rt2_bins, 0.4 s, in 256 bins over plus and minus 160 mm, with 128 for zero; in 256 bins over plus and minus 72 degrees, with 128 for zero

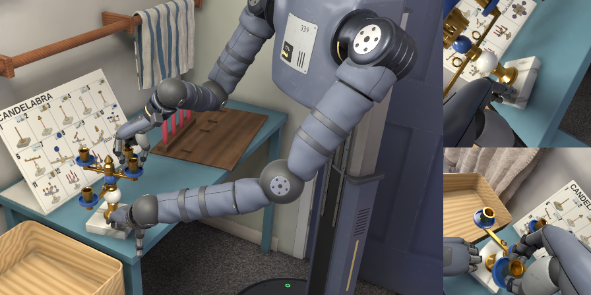R 497 -135 224, 1 0 -100, 88 -48 1, 20, tips 14 28 124, 24 63 125, 6 63 125, -10 43 56, -22 42 51. L 533 -65 36, 11 -15 -98, -10 98 -16, 96, tips 15 12 123, 21 -106 124, 4 -106 125, -13 -107 122, -28 -104 102. Base. Camera 735 935 882, -36 -79 -49, -91 40 3

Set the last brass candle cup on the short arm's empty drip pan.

0 128 128 128 128 128 167 189 127 115 131 129 136 129 128 134 130 128 128 128 128 128 128 128 128 128 128 128 128 0 128 128 128 128 128 128 128 128 128 128 128 128 128 128 128 128 128 128
